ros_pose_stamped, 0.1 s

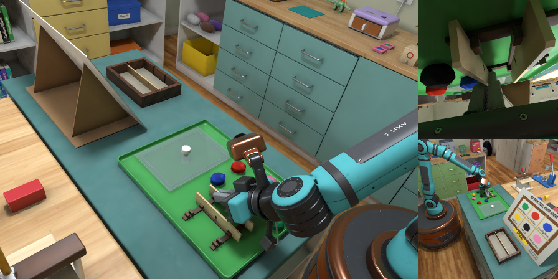R 725 -64 30, 40 -66 -63, 85 52 0, 3. Base. Camera 910 406 600, -22 -74 -63, -98 18 12
pose: {position: {x: 0.7250, y: -0.0636, z: 0.0297}, orientation: {x: 0.442, y: 0.787, z: -0.211, w: 0.375}}
gripper: {position: 0.0034}
base: {forward: 0.0000, left: 0.0000, turn_left: 0.000}

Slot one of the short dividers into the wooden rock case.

pose: {position: {x: 0.7258, y: -0.0634, z: 0.0315}, orientation: {x: 0.442, y: 0.787, z: -0.210, w: 0.376}}
gripper: {position: 0.0004}
